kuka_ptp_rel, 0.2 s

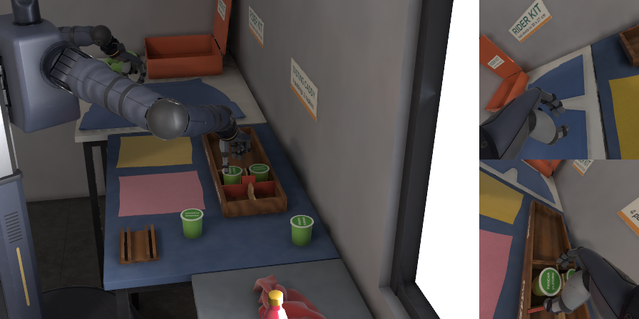R joints 48 81 -72 112 72 -31 4, 473 -344 100, 5 1 -100, 86 50 5, 75, tips 15 1 124, 24 92 125, 6 91 125, -10 40 66, -22 40 58. L joints 50 65 -57 119 45 -70 54, 518 279 172, 0 0 -100, -100 0 0, 22, tips 15 -28 124, 24 -66 125, 7 -65 125, -10 -40 66, -22 -39 59. Torso joints 720. Base. Camera -604 -1697 960, 57 69 -44, 77 -64 -1

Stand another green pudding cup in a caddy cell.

R: PTP_REL {A1 -0.85, A2 4.87, A3 -0.12, A4 3.03, A5 4.30, A6 1.88, A7 -4.47}
R: GRIP(74.1)
R: SET_index({index_x 0.0, index_y -1.3, index_z -0.2})
L: PTP_REL {A1 0.00, A2 0.02, A3 0.00, A4 0.07, A5 -0.02, A6 -0.03, A7 0.04}
L: GRIP(22.2)
